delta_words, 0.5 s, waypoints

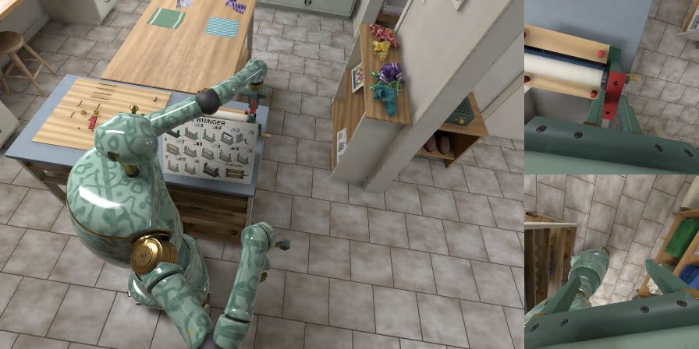R 56 946 273, 1 100 0, 37 0 -93, 110. L 46 1000 1032, 0 100 0, 99 0 -13, 23. Base. Camera 1219, 7 84 54, 100 -9 0

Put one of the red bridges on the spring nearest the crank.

R down 1 tipaway 0 L right 1 down 5 near 1 close 23 B500500500
